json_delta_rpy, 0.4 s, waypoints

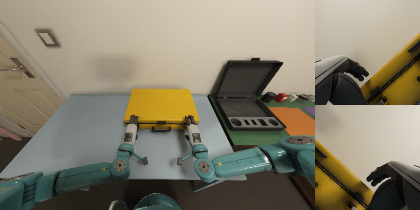R 464 -158 83, 74 0 -67, 67 0 74, 90, tips 15 -6 125, 21 99 125, 4 99 126. L 465 121 82, 74 0 -67, -67 0 -74, 90, tips 15 6 124, 21 -99 125, 4 -99 126. Base. Head 1 46. Camera 151 1 579, 70 1 -72, 1 -100 0

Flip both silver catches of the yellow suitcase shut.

{"right": {"position": {"x": 10.8, "y": 0.1, "z": 0.4}, "rotation": {"roll": 0.0, "pitch": 0.0, "yaw": 0.2}, "thumb": {"thumb_x": 0.1, "thumb_y": 0.1, "thumb_z": 0.0}, "index": {"index_x": -0.1, "index_y": -0.2, "index_z": 0.4}, "middle": {"middle_x": 0.1, "middle_y": 0.2, "middle_z": 0.0}}, "left": {"position": {"x": 11.1, "y": 0.3, "z": 0.4}, "thumb": {"thumb_x": 0.1, "thumb_y": -0.1, "thumb_z": 0.0}, "index": {"index_x": -0.1, "index_y": 0.9, "index_z": -0.1}, "middle": {"middle_x": 0.1, "middle_y": -0.2, "middle_z": 0.0}}, "base": {"forward": -0.1, "left": 0.0, "turn_left": 0.0}, "head": {"pan": 0.0, "tilt": 0.1}}
